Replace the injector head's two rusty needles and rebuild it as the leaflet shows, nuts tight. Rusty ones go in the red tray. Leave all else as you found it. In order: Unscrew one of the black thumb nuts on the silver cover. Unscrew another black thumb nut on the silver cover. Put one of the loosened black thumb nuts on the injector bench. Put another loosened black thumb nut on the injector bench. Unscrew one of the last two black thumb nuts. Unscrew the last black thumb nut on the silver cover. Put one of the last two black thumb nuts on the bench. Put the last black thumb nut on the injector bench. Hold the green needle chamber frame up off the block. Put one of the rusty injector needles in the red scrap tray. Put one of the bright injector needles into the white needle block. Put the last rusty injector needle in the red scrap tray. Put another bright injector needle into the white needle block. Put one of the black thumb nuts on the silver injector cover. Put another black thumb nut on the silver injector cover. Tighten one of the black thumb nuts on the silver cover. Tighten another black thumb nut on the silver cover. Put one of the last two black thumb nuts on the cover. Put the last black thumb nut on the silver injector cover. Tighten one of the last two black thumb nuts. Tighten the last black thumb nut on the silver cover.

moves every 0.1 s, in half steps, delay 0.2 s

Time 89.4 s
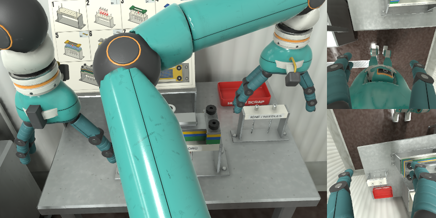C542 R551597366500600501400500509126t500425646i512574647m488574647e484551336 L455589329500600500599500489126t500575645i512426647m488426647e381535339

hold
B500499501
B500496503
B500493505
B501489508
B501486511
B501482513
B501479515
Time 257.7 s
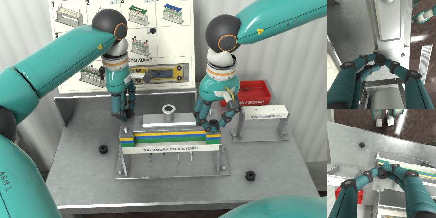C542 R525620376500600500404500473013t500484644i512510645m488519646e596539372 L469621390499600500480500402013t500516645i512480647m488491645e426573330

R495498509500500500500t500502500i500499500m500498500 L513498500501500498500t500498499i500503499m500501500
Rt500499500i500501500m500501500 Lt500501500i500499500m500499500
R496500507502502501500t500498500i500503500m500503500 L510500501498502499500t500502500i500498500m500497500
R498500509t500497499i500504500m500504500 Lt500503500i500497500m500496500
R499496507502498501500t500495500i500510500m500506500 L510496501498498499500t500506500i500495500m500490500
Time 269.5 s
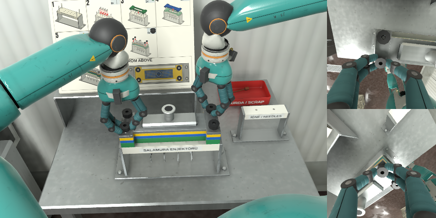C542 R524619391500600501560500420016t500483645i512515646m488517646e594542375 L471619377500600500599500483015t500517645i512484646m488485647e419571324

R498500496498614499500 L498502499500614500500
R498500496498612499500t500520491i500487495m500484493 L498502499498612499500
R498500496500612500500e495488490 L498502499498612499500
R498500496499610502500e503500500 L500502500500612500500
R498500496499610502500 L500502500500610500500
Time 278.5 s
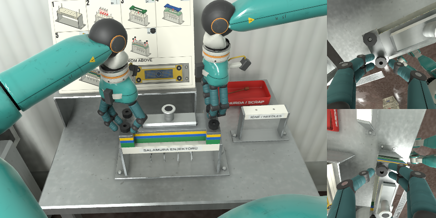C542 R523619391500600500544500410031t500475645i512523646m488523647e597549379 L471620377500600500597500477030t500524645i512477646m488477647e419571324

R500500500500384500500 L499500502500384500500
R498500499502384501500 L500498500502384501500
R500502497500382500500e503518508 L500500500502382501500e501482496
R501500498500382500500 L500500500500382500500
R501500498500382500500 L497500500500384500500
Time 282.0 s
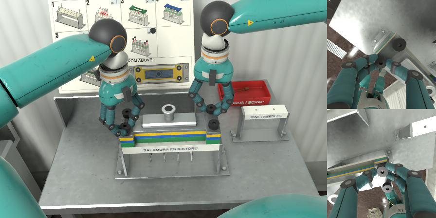C542 R523620391500600500592500460017t500483645i512517646m488516646e597551380 L471620377500600500590500545015t500517644i512484646m488485646e419570323

R503498500498616499500e495480490 L498500499500616500500
R503498497498616499500 L498500499500616500500
R503500497498616499500 L498500499500616500500
R503500497498618499500e493476486 L498500499500618500500
R501498496498616499500 L498500499500618500500
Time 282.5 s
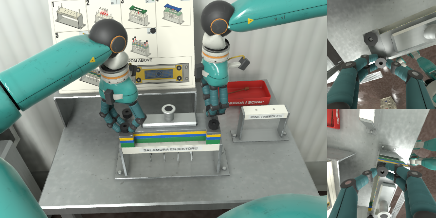C542 R524620391500600500505500400017t500483645i512517646m488516646e596547377 L471620377500600500580500440015t500517644i512484646m488485646e419574324

R501498496498616499500 L498500499500618500500
R501498496500616500500e491474482 L498500499500616500500e499506502
R500498494500618500500 L498500499500616500500
R498498496500616500500t500518493i500487496m500486495 L498498499498614499500t500485493i500512495m500511496
R498498496497578500500t500508497i500495498m500494498 L500500500498580499500t500494497i500505498m500505498
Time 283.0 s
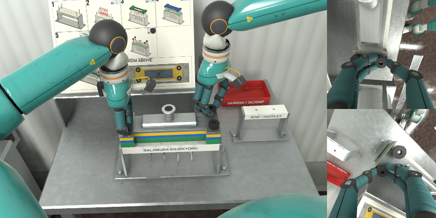C542 R524620391500600501413500451017t500483645i512517646m488516646e594540373 L470620376499600500482500402015t500517644i512484646m488485646e418576325

R498498496499532502500t500499500i500501500m500501500 L500500500500534500500t500501500i500499500m500499500
Rt500498500i500502500m500502500 Lt500502500i500498500m500498500
R498500499t500498500i500503500m500503500 Lt500503500i500497500m500497500
Rt500497500i500504500m500504500 Lt500504500i500497500m500496500
Rt500496500i500504500m500504500 Lt500503500i500497500
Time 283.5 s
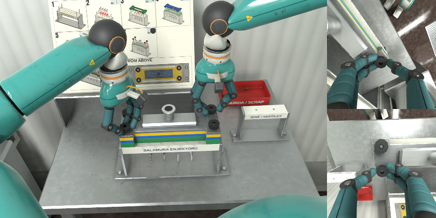C542 R524619390500600500400500496022t500480646i512518646m488519647e593538372 L470620377500600500439500421020t500519644i512482646m488483646e418578325

Rt500496500 Lt500501500
R500500500500496500500t500498500m500502500 L500500500500496500500i500498500m500497500
R500500500500460500500i500501501 L500500500500460500500t500501500i500498500m500497500
R500500500500414500500e507514511 L500500500500414500500t500502501
R500500503500388500500i500501500 L500500500500390500500
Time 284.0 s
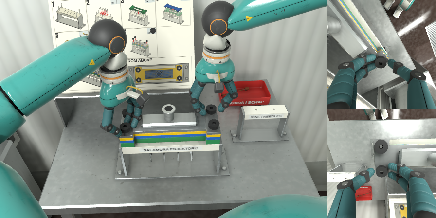C542 R524620390500600500400500491030t500475646i512522646m488523647e594539372 L470620376500600500443500418027t500522644i512478646m488479646e418578325

R500500503502382501500 L501498498500382500500
R500502500502382501500 L503500500500382500500e501486498
R500500500503384500500e507518511 L502500501500384500500
R500500500501382498500 L500500500500382500500
R497498500500382500500 L500496500502382501500
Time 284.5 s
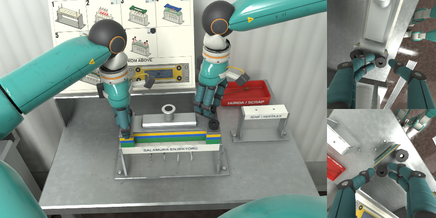C542 R524620391500600500458500409031t500475646i512523646m488523647e596545376 L471620376500600500542500409030t500524645i512477646m488477646e418574324

R500502500500384500500e504522511 L502502501500382500500
R500498500502384501500 L500500503501384498500
R498500499502382501500 L499500502500384500500e501484496
R498500499500382500500 L500498500500384500500
R500500500500384500500 L500500500500382500500
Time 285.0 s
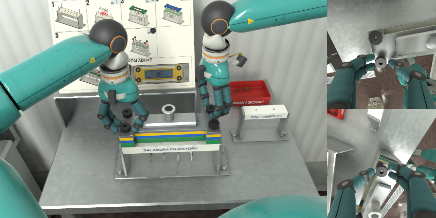C542 R524619391500600500564500423031t500475646i512523646m488523647e597551379 L471620377500600500600500499030t500524645i512477646m488477646e419571324

R500502500500384500500e502516507 L499502502500384500500
R500500500502382501500 L500498503500382500500
R500500497502382501500 L500500500500382500500e503482497
R501500498500382500500 L498500499500382500500
R501500498500382500500 L498500499500382500500
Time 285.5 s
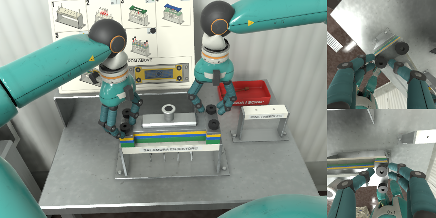C542 R523620390500600500597500523031t500475646i512523646m488523647e598556382 L471620377500600500545500589030t500524645i512477646m488477646e419567323

R500502500500382500500e503514505 L497502500500384500500
R500500500502384501500 L499498502500384500500
R501498498502384501500 L500498500500384500500e507476495
R503500500500382500500 L498500499500382500500
R502500501500382500500e500516506 L498500499500382500500
